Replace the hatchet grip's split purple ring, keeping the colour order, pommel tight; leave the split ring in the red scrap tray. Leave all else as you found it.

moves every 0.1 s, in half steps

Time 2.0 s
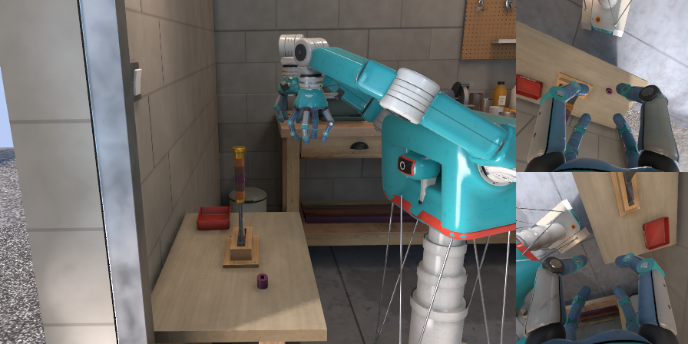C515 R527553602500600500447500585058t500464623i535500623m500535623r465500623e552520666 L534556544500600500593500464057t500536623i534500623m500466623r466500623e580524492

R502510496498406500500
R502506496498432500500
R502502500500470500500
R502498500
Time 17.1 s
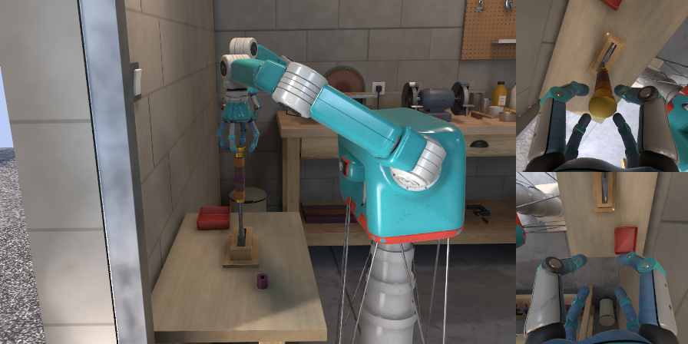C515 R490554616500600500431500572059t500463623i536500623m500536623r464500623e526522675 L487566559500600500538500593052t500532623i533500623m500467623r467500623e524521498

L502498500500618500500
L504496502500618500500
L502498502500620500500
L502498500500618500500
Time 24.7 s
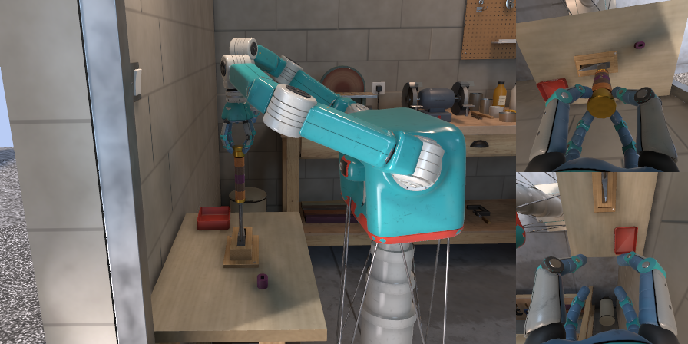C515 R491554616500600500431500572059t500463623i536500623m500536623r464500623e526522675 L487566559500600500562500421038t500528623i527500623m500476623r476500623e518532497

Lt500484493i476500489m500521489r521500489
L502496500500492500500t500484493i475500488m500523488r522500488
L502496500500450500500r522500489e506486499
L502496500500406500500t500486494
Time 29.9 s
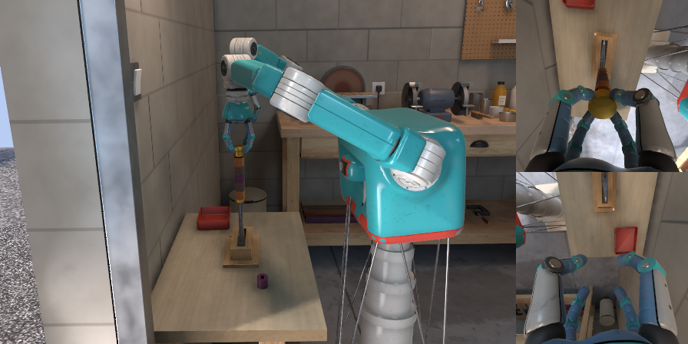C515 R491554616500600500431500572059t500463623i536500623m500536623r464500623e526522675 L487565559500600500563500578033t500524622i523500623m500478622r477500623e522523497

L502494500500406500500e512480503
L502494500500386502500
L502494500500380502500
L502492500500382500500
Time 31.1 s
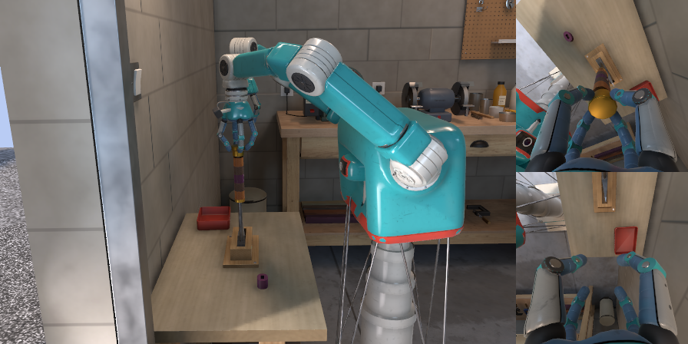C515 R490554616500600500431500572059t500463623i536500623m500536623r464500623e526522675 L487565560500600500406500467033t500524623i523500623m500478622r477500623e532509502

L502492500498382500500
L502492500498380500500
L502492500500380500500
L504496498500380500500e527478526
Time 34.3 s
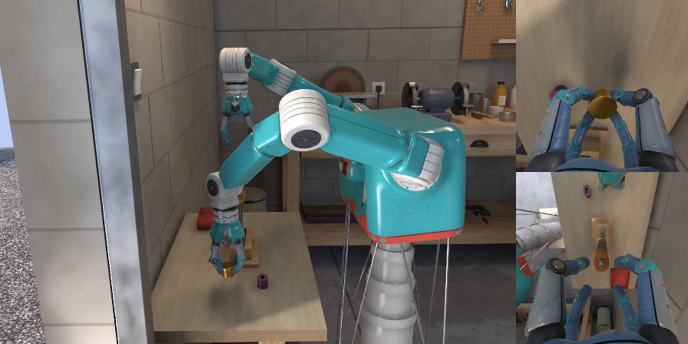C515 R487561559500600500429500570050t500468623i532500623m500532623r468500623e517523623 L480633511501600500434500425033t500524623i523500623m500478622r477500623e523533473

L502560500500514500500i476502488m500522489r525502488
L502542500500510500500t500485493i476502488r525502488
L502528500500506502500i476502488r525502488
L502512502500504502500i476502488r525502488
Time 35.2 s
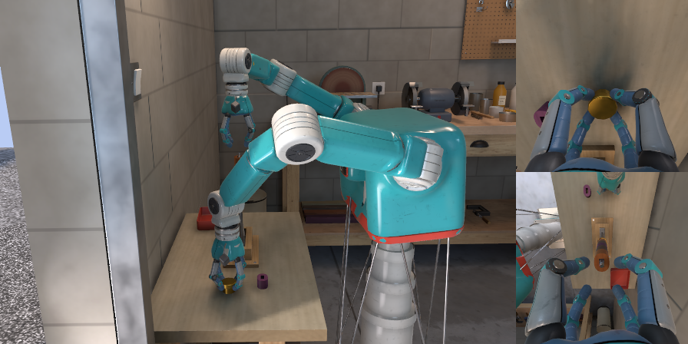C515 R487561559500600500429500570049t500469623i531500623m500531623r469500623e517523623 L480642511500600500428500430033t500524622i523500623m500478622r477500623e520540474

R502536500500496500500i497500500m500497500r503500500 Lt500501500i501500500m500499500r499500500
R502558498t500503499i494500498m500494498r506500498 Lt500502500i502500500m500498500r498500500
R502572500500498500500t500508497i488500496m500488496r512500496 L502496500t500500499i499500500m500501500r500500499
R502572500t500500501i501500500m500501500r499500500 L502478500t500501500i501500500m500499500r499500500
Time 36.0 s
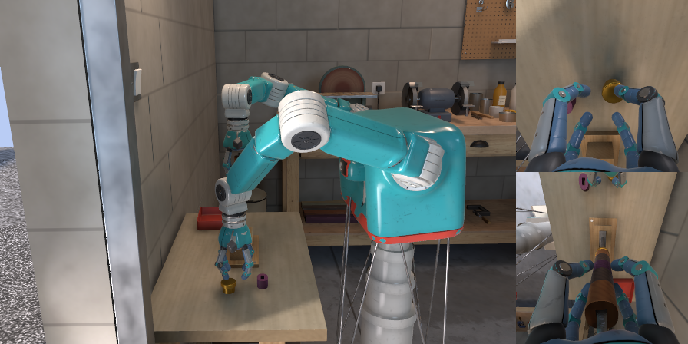C515 R487585559500600500427500569037t500476623i526500623m500526623r474500623e511534627 L487634513500600500428500431049t500532623i531500623m500469623r469500623e524532472

Rt500505500 L582490518m500499500e515480488
Rt500503499i495500499m500495499r505500499 L564498516
Rt500507497i487500496m500487496r513500496 L543498512e504496498
Rt500511494i480500492m500480492r520500492 L523500506
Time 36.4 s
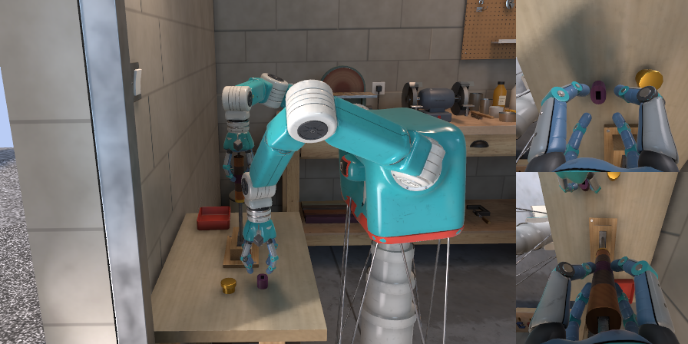C515 R487585559500600500427500569031t500479623i524500622m500523622r477500622e511534627 L501633517500600500428500430050t500531623i532500623m500468623r468500623e526529471

Rt500510495i485500494m500486494r514500494
R502496500i487500495m500488495r510500496
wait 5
L500498500
hold
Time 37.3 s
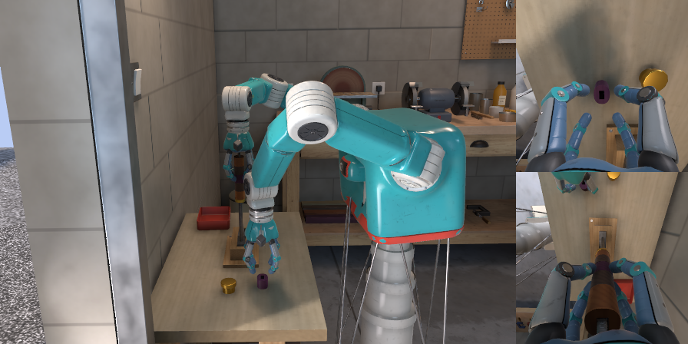C515 R487585559500600500427500569028t500480622i522500622m500522622r480500621e511534627 L502633517500600500428500430050t500531623i532500623m500468623r468500623e526529470

hold
hold
R502476500i487499495r510499496 L502510502500498500500t500499500i498500500m500502500r503500500
R500450500i487499495r510499496 L504524504t500495499i491500498m500508498r509500498
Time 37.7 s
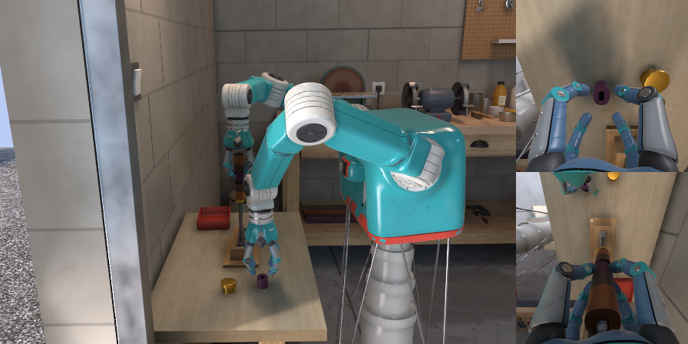C515 R487582559500600500427500569028t500480622i522500622m500522622r480500621e511534627 L502635517500600500429500430048t500531623i531500623m500469623r469500623e526530471

R500420500i487498495r510499496 L504534504t500499500i498500500m500502500r503500500
R500398504i487498495r510498496 L502536504t500494499i491500498m500508498r508500498
R494396521i486498494m500487495r511498496 L502530502t500499501i499500501m500501501r502500501
R484414546t500511495i484498493m500486494r512498495 L502522500t500490501i497500501m500509501r504500501e492522497
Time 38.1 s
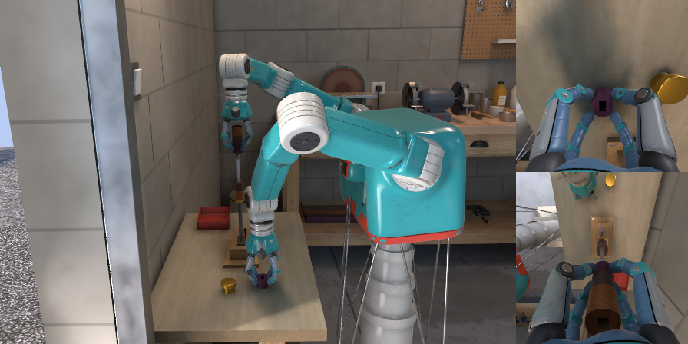C515 R486562562500600500427500569028t500480622i522500622m500522622r480500621e515526625 L502642518500600500429500430038t500527623i525500622m500475622r476500623e523535473

R472448579i484498493r512498494 Lt500497501i497500501m500502501r503500501e495518494
R464482600i484498493r512498494 Lt500495500i496500500m500504500r505500500
R461506610i484498493r512498494e497504589 Lt500496500i495500500r505500500
R461514610i484498493r512498495 Lt500496499i496500499m500504499r504500499
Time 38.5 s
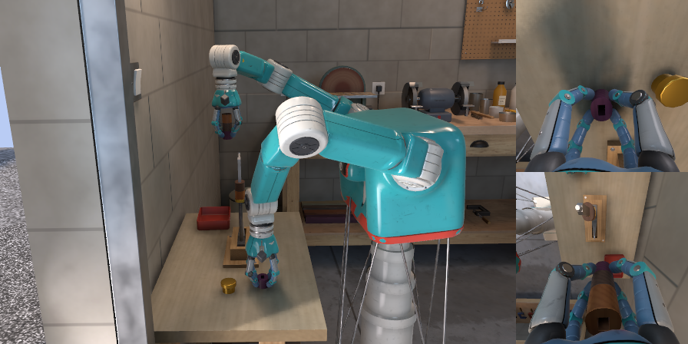C515 R477559584500600500427500569028t500480622i522500622m500522622r480500621e515524640 L502643518500600500429500430031t500522624i523500624m500477623r478500624e522537472

R462522606i484498493r512498495 L502498500t500492496i489500495m500512495r511500495
R464532602i484498493r512498495 L502494500t500488493i481500490m500519491r518500490
R466544600i484497493r512497495 L502476500t500487493i480500490m500520490r519500490e509494485
R467556594i484497493r512497495 L502450500i481500491m500519491e518482476
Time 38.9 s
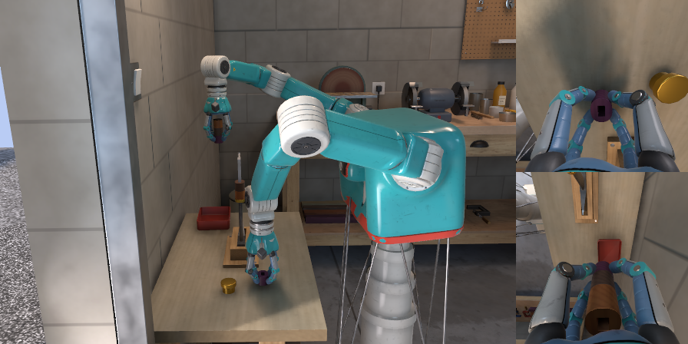C515 R468568606500600500427500569028t500480622i522500622m500522622r480500621e515529658 L502640518500600500429500430027t500520622i522500622m500479622r480500623e523536471

R472570583i484497493r512497494 L500418500500498500500e530458475
R475582571i484497493m501485494r512497494 L500392502e540442478
R480594560i484497493m501485494r512497494 L502376500
R486602546i484497493m501486494r512497495 L502370500
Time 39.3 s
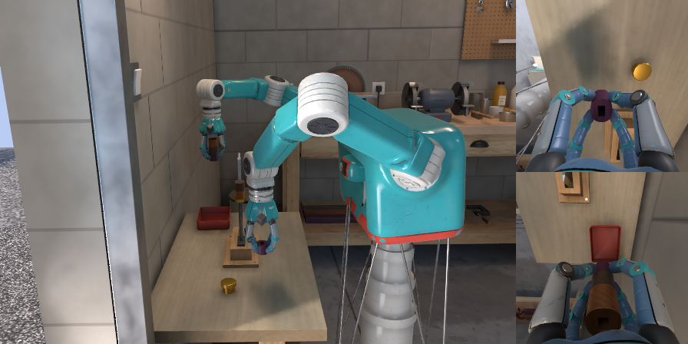C515 R463588621500600500427500569028t500480622i522500622m500522622r480500621e515539669 L502617518500600500429500429027t500520622i522500622m500479622r480500623e531525466

R491608531i484497493r512497495 L500370502500498500500
R494612523i484497493r512497495 L499370506
R497608512i484497492m501486493r512497494e497544512 L497372512
R500602504i484497492m501486493r512497494 L494372519
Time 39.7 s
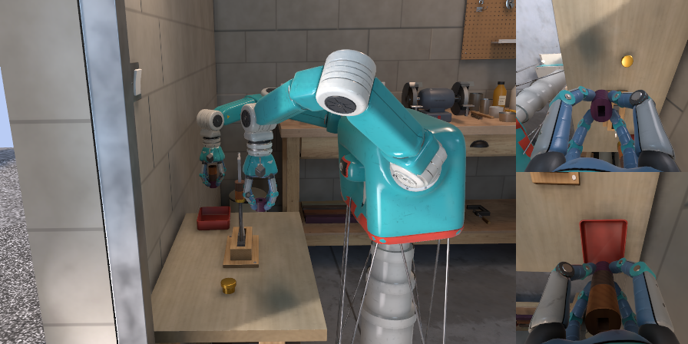C515 R461613625500600500427500569028t500480622i522500622m500522622r480500621e514550674 L501588519500600500430500429027t500520622i522500622m500479622r480500623e541515463

R502588500i484496492m501486493r512497494 L491374529500498500500e519458528
R502572502i485496493m501486494r512496494 L488380541
R502550500i485496493m501486494r512496494 L482388560
R502534500i485496493m501486494r512496495 L475402575
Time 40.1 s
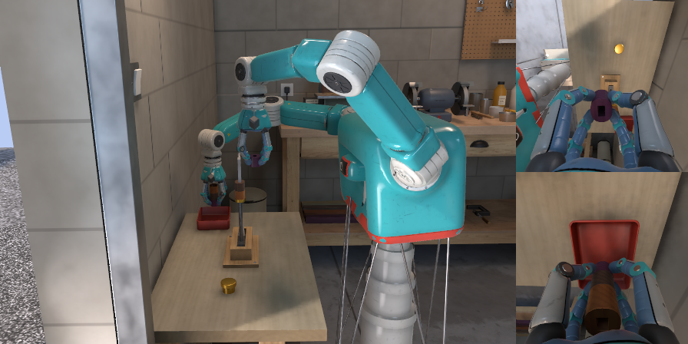C515 R461627625500600500427500569028t500480622i522500622m500522622r480500621e513557673 L497563530500600500431500428027t500520622i522500622m500479622r480500623e543507471

R500514500i484496493m501486494r512496495 L469424593500498500500
R502502502i484496493m501486494r512496495 L466446604
R502496500i484496492m501486494r512496494 L468468602
Ri484496492m501487494r512496494 L470486587
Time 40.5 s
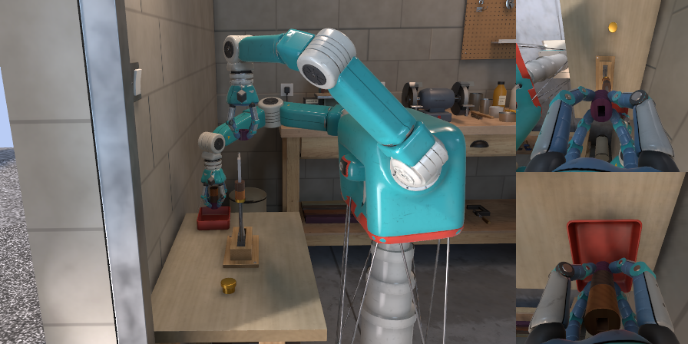C515 R461629625500600500427500569028t500480622i522500622m500522622r480500621e512559673 L490554552500600500431500428027t500520622i522500622m500479622r480500623e537505493

Ri484496492m501487494r512496494 L478496564
Ri485496493m501487494r512496494 L486498544
Rt500511494i485496493m501487494r512496494 L496498520
Ri484496493m501487495r512496495 L501498506
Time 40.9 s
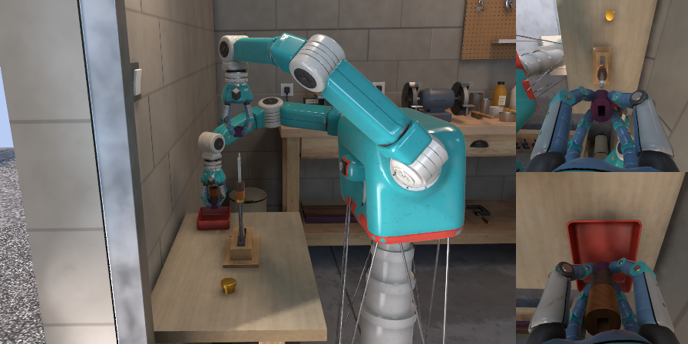C515 R461629625500600500427500569028t500480622i522500622m500522622r480500621e512559673 L487554560500600500431500428027t500520622i522500622m500479622r480500623e533508504

Ri484496493m501487495r512496495
Ri484496493m501487495r512496495
R500500500t500511495i484496493m501486494r512496494 L502498500
R498516496i484496493m501486494r512496494 L504510498500500502500
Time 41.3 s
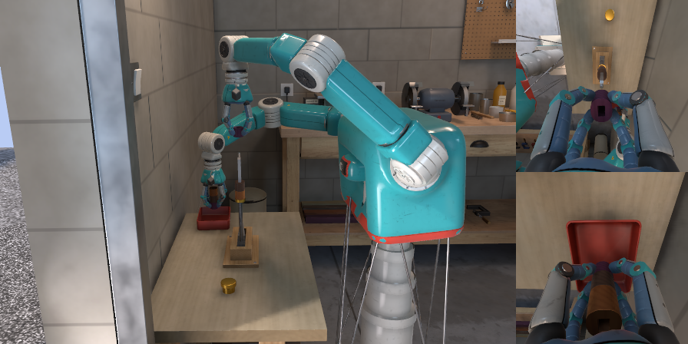C515 R461630625500600500427500569028t500480622i522500622m500522622r480500621e512559673 L487554560500600500431500428027t500520622i522500622m500479622r480500623e533508504

R495534494i484496493m501486494r512496494 L504524498498502504500
R498546496i484496493m501487494r512496495 L502530498e501500494
R500548500i484496493m501487494r512496495 L502532500500502502500
R502538500i484496493m501487494r512496495 L504528502500502502500
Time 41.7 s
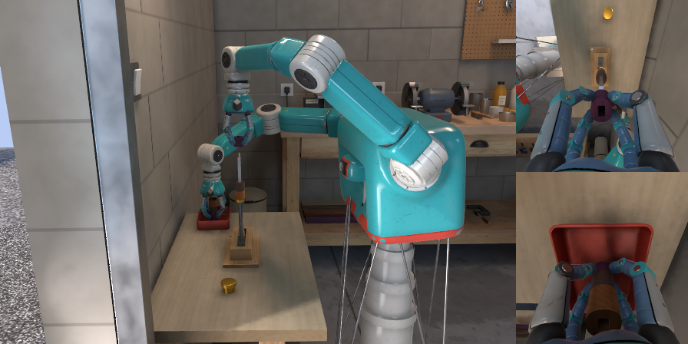C515 R460640624501600500427500569028t500480622i522500622m500522622r480500621e511564671 L487561559498600500430498429027t500520622i522500622m500479622r480500623e533508502

R502524500i484495492m501487494r512495494 L502522500
R502512500i484495492m501487494r512495494 L502516500
Ri484495493m501487495r512495495 L502512500
Ri484495493m501487495r512495495 L502512500
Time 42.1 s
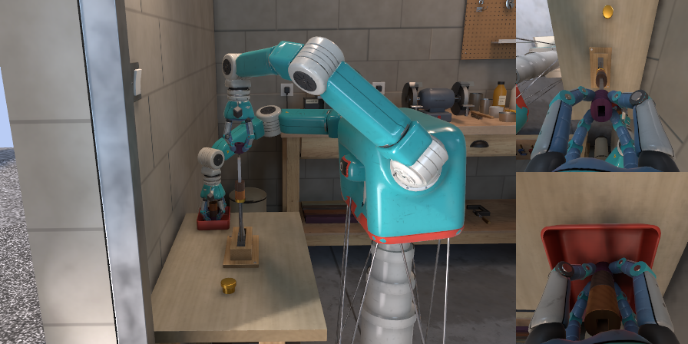C515 R460642624500600500427500569028t500480622i522500621m500522621r480500621e511566670 L487565559498600500430498429027t500520622i522500622m500479622r480500623e532509502

Ri484495493m501487495r512495495 L502512500
Ri484495493m501487495r512495495 L502506500
Ri484495493m501487495r512495495 Lt500488495i481499491r518499491
Ri484495493m501487495r512495495 Li481499491r518499491
Ri484495493m501487495r512495495 Li481499491r518499491
Rt500509496i488497495m501490496r509497496 Li481499491r518499491
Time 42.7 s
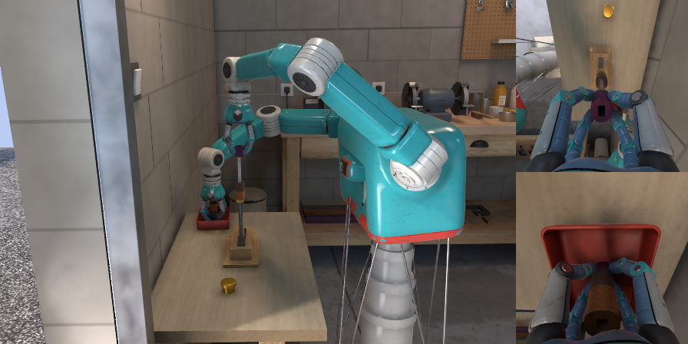C515 R460642624500600500427500569028t500480622i522500621m500522622r480500621e511566670 L487567559498600500430498429027t500520623i522500622m500479622r480500623e532510501

R502502500t500503499i496499499m500497499r503499499 L502500500i481499491r518499491
Rt500499500i501500500m500501500r499500500 L502504500i481499491r518499491
Rt500498500i502500500m500502500r498500500 L502506500i481499491r518499491
R502498502t500497500i503500500m500503500r497500500 L502506500i481499491r518499491
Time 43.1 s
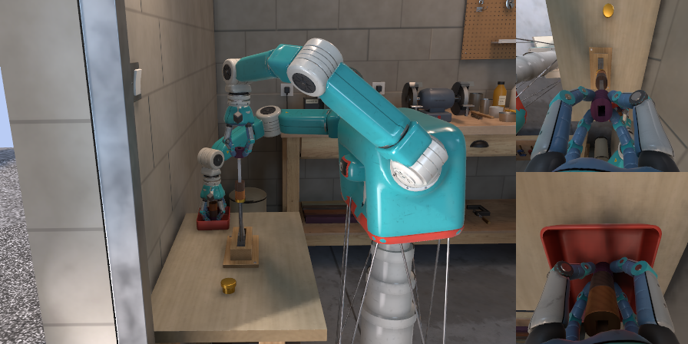C515 R460643624500600500427500569032t500478622i524500622m500524622r478500621e511566670 L487568559498600500430498429027t500520623i522500622m500479622r480500623e532510501

R502480502t500497500m500503500r497500500 L502508500i481498491r518498491
R502462500i502500500 L502506500i481498491r518498491
R502460498t500497500 L504502500i481498491r518498491
R502466500t500497501i502500501m500502501r497500502 Li481498491r518498491
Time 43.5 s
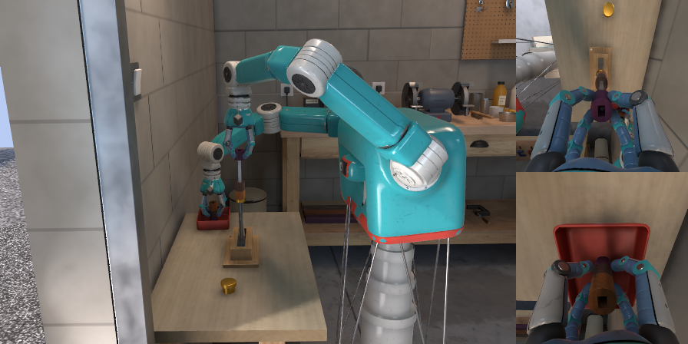C515 R460636624500600500427500569038t500475622i526500622m500526622r476500621e511563671 L487570559498600500430498429027t500520623i522500622m500479622r480500623e531510501

R502478500t500496501r496500502 Li481498491r518498491
Ri502500501m500502501 Li481498491r518498491
Li481498491r518498491
Li481498491r518498491
Rt500504500i497500500m500497500r504500500 L502502500i481498491r518498491
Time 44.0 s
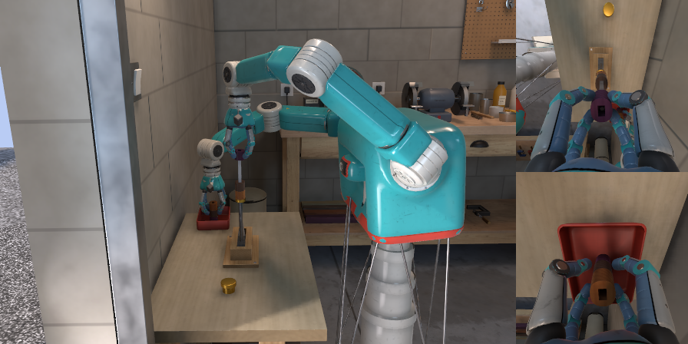C515 R460635624500600500427500569043t500472623i528500623m500528623r472500623e511562671 L487570559498600500430498429027t500520623i522500622m500479622r480500623e531510501

R500494502500496500500t500505500i496500500m500496500 L500518500500500496500i481498491r518498491
R500492502500492500500t500505500i496500500m500496500r505500500 L500540500499500494500i481498491r518498491
Rt500505500i496500500m500496500r505500500 L500554498i481498491r518498491
R500494500t500505500i496500500m500496500r505500500 L502560498i482498491r518498491
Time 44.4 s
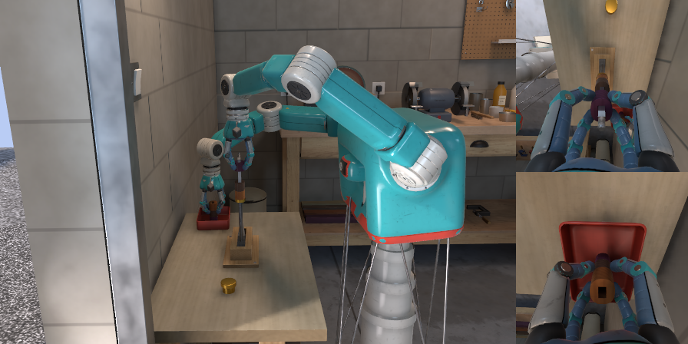C515 R460634624500600500425500566032t500478623i524500623m500524623r478500623e511562672 L487579559500600500430500429027t500520623i522500622m500479622r480500623e529513501

Ri496500500m500496500r504500500 L502548500i482498491r518498491
Rt500501500i499500500m500499500r501500500 L502534500t500491496i486499494m500515494r514499494
Rt500506497i492500496m500492496r508500496 L502516498t500497499i495499498m500505498r505499498
R502494500t500511495i484500493m500484493r516500493 L502504498t500501500i501500500m500499500r499500500
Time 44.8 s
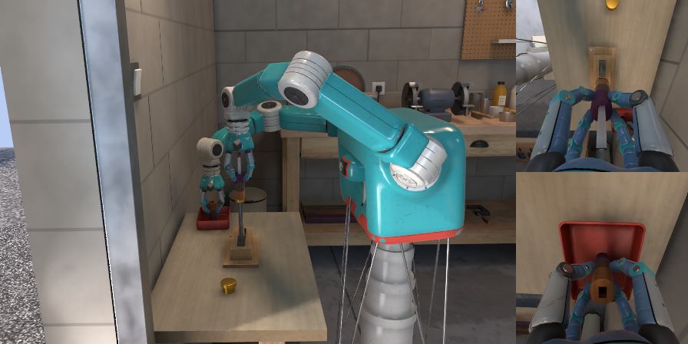C515 R460634624500600500425500566029t500479623i522500623m500522623r479500623e511562671 L487586560500600500430500429029t500521623i522500623m500478623r479500623e527516501

R502476500t500514493i480500490m500480490r520500490 Lt500502500i502500500m500498500r498500500
R502450500i481500491 L502492500t500500499i500500499m500501500r501500500
R502418500m500482492r518500491 L502474500t500501500i501500500m500499500r499500500
R502392500 L502452500t500506500i506500500m500494500r494500500
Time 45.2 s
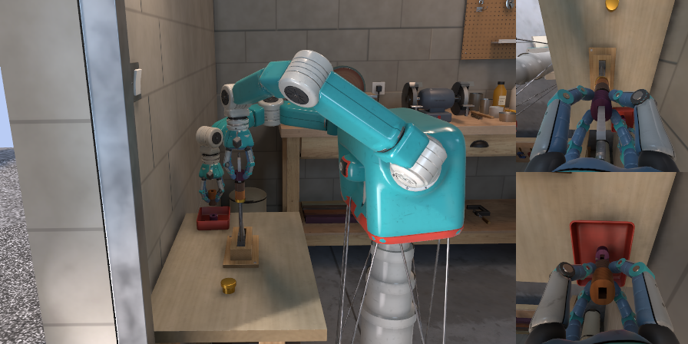C515 R460621624500600500425500566028t500480623i522500622m500521622r480500623e512557672 L487583559500600500430500429032t500522623i524500622m500476623r477500623e527516501

R502376498500502500500e510436499 L502422500t500512501i510500501m500489500r488500500
R502370498 L502402496t500510501i508500501r490500500
R503368492 L499404470500496500500t500506500m500495500r494500500
R508372483500502500500 L494426436500490500500i502500500
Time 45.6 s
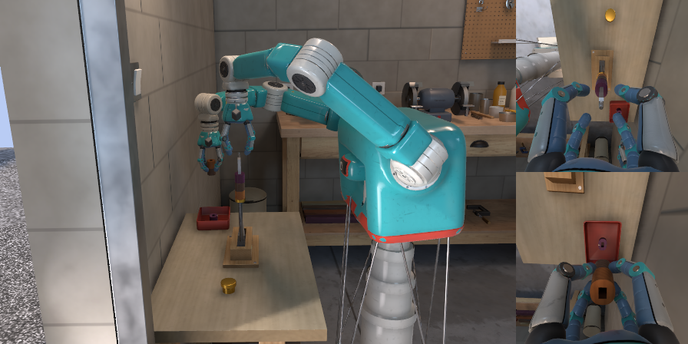C515 R460593623500600500426500567028t500480623i522500622m500521622r480500623e514544671 L487564555500600500431500427052t500533623i532500623m500467623r467500623e531510499

R513376469 L487462405500484500500
R518380454 L485498387500480500500
R524392439 L485528387500476500500e516504422
R531400427500502500500 L485548393500472500500
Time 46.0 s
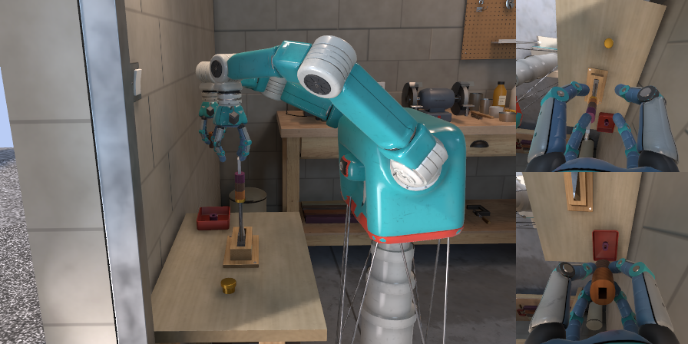C515 R465568612500600500426500567028t500480623i522500622m500521622r480500623e515532663 L483566531500600500445500417052t500533623i532500623m500467623r467500623e535509483

R536414414 L489568409500472500500
R539430404 L493586424500472500500
R544446393e504464421 L494602440498470500500
R545460389e508468417 L496608456498472500500
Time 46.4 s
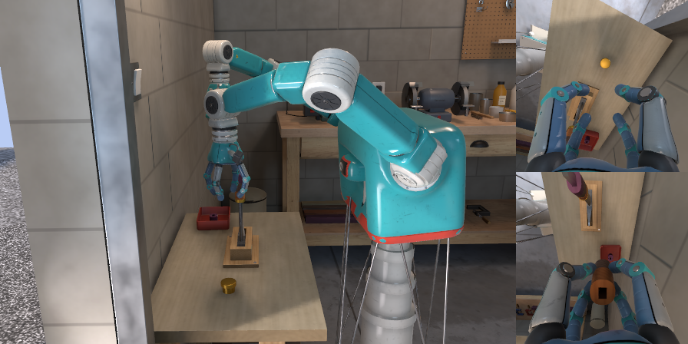C515 R474555590500600500426500568028t500480623i522500622m500521622r480500623e515524648 L481587515500600500464500407052t500533623i532500623m500467623r467500623e536514471

R547470387 L497614470500472500500
R547480387500502500500 L498616480500474500500
R542490397 L501618488500476500500
R538494414 L502612496500476502500e467540515
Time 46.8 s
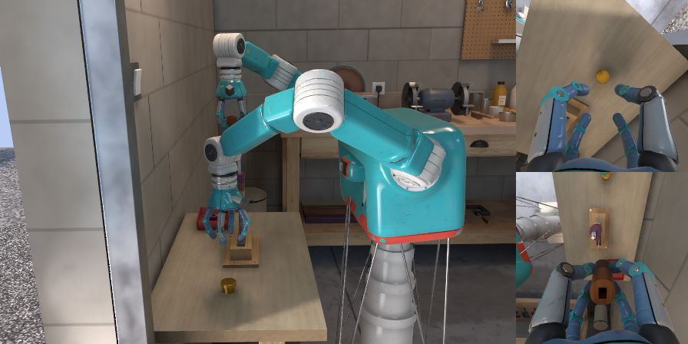C515 R484551567500600501427500568028t500480623i522500622m500521622r480500623e518520628 L480613511501600500483501401052t500533623i532500623m500467623r467500623e530524470

R530496435 L502602500500478502500e468538521
R518498458 L502584500500482500500
R508498481 L502560500500488500500
R504498496 L500538500500492502500
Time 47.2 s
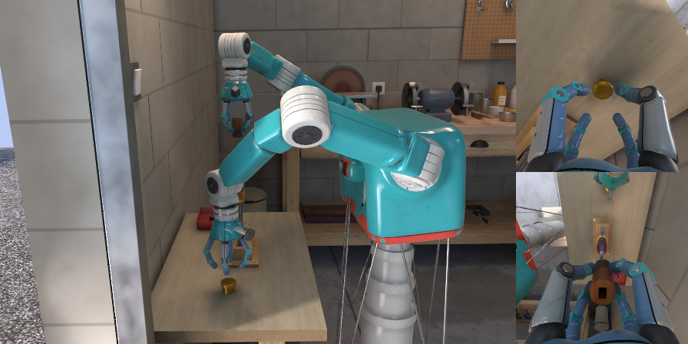C515 R487552559500600500427500568028t500480623i522500622m500521622r480500623e520520619 L480630511501600500495501400052t500533623i532500623m500467623r467500623e524531473

L502518500
hold
hold
hold
R504512500500500504500 L500508502t500498499i496500499m500504499r504500499
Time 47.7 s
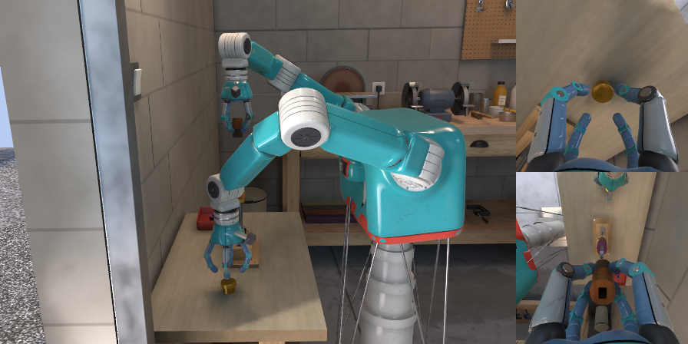C515 R487552559500600500427500568028t500480623i522500622m500521622r480500623e520520619 L480632511500600500496500400052t500533623i532500623m500467623r467500623e523533474

R506526497501500506500 L498522502t500494499i491500498m500509498r509500498
R506532499 L500532500t500498500i497500500m500503500r503500500
R504532500500502502500 L500534500t500501501i502500501m500498501r498500501
R504528500 L502528500
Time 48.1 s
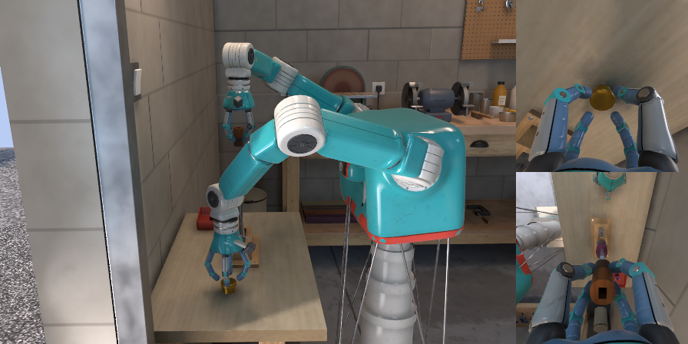C515 R488559559497600501428498569028t500480623i522500622m500521622r480500623e518522623 L480639511500600500496500400045t500530623i528500623m500472622r472500623e521537475

R502520500 L500518502
R502514502 L502508500
R502512502
R502512500
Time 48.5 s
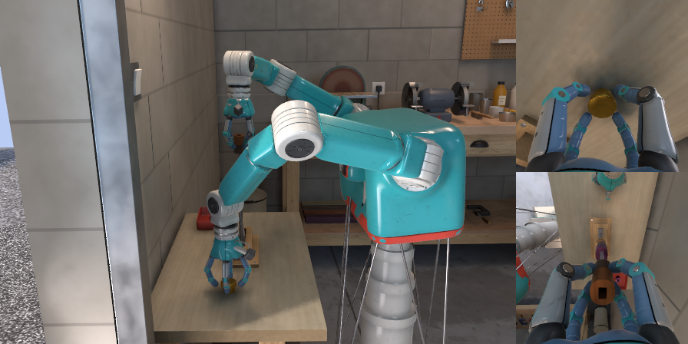C515 R488563559497600501428498569028t500480623i522500622m500521622r480500623e516524624 L480642511500600500496500400050t500532623i531500623m500469623r469500623e520539476

R502512500
R502506500
hold
hold
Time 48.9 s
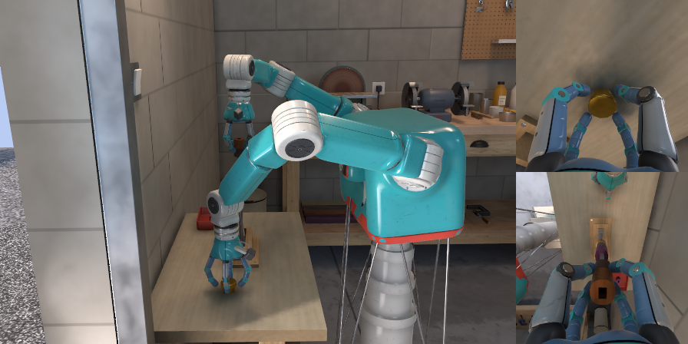C515 R488565559497600501428498569028t500480623i522500622m500521622r480500623e516525624 L480641511500600501496501400050t500532623i531500623m500469623r469500623e520539476

R504500500 Lt500495500i494500500m500505500r506500500
R504504500 L500498500
R504506500 Lt500494500m500505500
R502506500 Lt500495500i494500500m500505500r506500500
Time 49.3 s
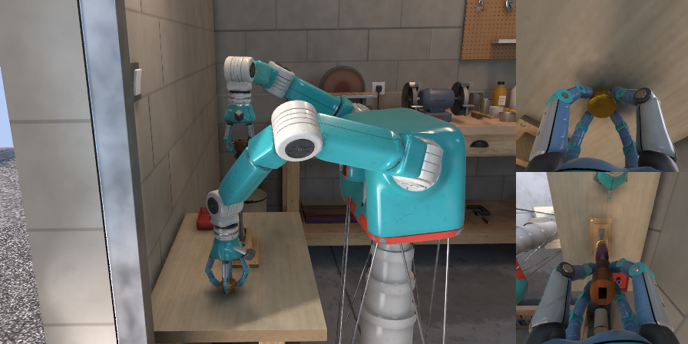C515 R488567559497600501428498569028t500480623i522500622m500521622r480500623e516525625 L480642511500600501496501400040t500527623i527500624m500473623r474500623e520539476

R502506502 Lt500497500i498500500m500503500r502500500
R502506502 Lt500496498i493500497m500506498r506500498
Lt500493497i488500495m500510496r511500495
Lt500491496i485500494m500513495r514500494
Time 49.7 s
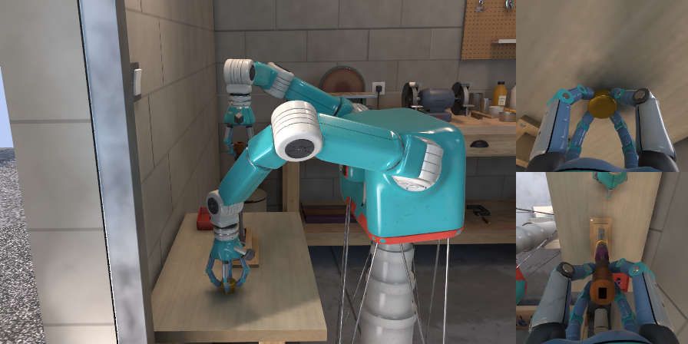C515 R488568559497600501428498569028t500480623i522500622m500521622r480500623e515526625 L480642511500600501496501400035t500525623i525500623m500476623r476500623e520539476

Lm500512495
R504498500 Li486500494
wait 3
R502496500
L502494500
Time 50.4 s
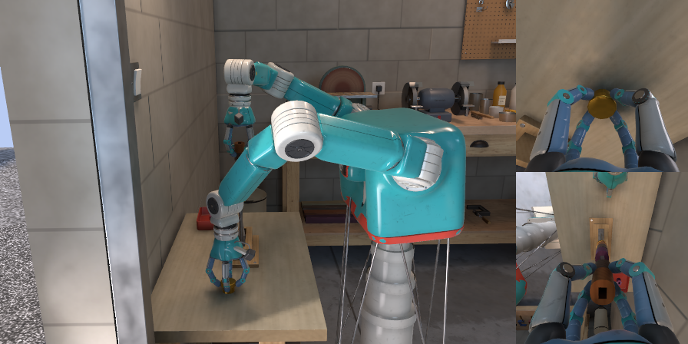C515 R488568559497600501428498569028t500480623i522500622m500521622r480500623e515526625 L480642511500600501496501400034t500524623i524500623m500476622r477500623e520539476

hold
hold
hold
R502510500500500498500
R500524500500500496500
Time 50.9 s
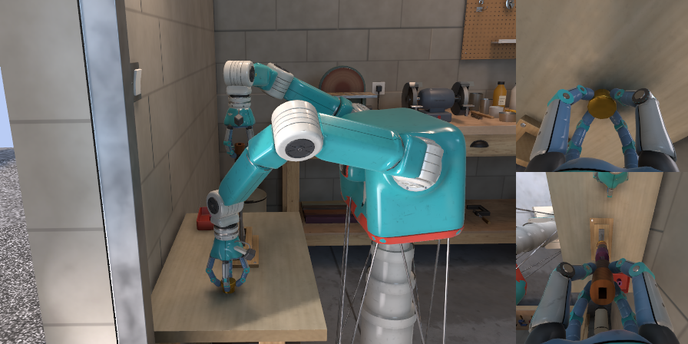C515 R488570559498600501428498569028t500480623i522500622m500521622r480500623e515526625 L480642511500600501496501400034t500524623i524500623m500476622r477500623e520539476

R500534500500500496500 L502496502
R502536500
R502528500
R502518500t500510495i486500494m500486494r514500493
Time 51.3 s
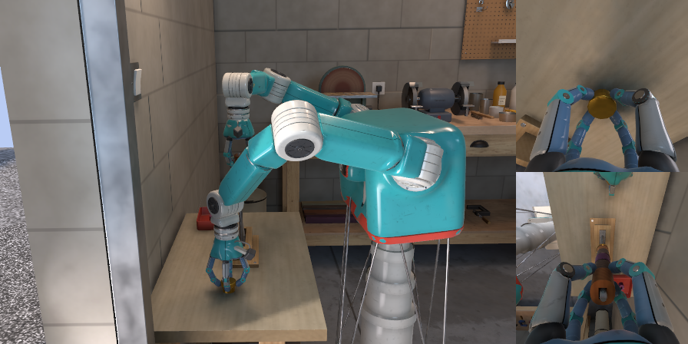C515 R487577559500600501428499569028t500480623i522500622m500521622r480500623e513530626 L480642512500600501496501400034t500524623i524500623m500476622r477500623e520539476

R502510500t500503498i495500498m500495498r505500498
Rt500499500i501500500m500501500r499500500
Rt500498500i502500500m500502500r498500500
R502500500t500497500i503500500m500503500r497500500
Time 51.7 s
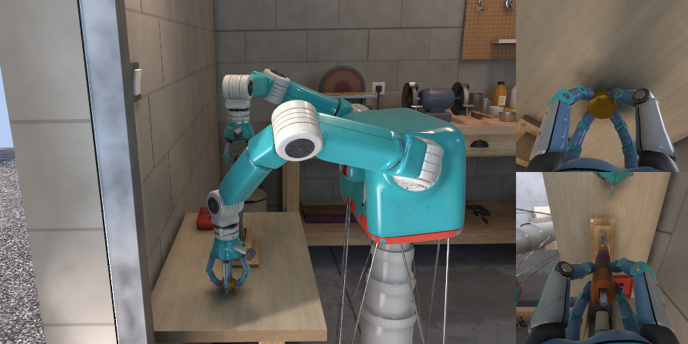C515 R487578559500600500428500569032t500478623i524500623m500524623r478500623e512531626 L480642512500600501496501400034t500524623i524500623m500476622r477500623e520539476

Rt500496500i504500500m500504500r496500500
Rt500494500i506500500m500506500r494500500
Ri503500500m500504500
R502492500 L502492500t500491496i485501494m500512495r514501494
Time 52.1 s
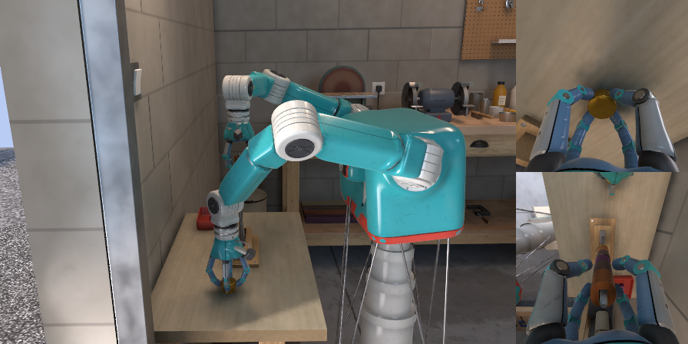C515 R487578559500600501428499569043t500472623i528500623m500528623r473500623e512531626 L480642512500600501496501400034t500524623i524500623m500477622r477500623e520539476

R502474500 L502476500t500490496i484501494m500513495r515501494
R502452502 L502454500i484501493r515501493
R505422510 L502424500i484501493m500514494r515501493
R505406526 L500398500t500489496i483501493m500515494r516501493
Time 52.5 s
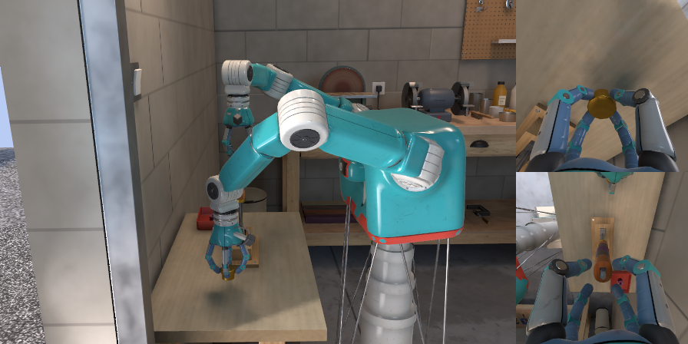C515 R488566560500600500428499569043t500472623i528500623m500529623r472500623e514527626 L480630511500600501496501400034t500524622i524500623m500477622r477500622e523533474

R506428566e513462553 L502382500t500488494i481501491m500517492r518501491
R508464606e506476600 L502378502t500486494i478501490m500519491r520501490
R508486626i501500500e506490622 L500378504498498498500i478501490r521501490
R509492628e512500621 L500378504t500486494i478501489r520501490
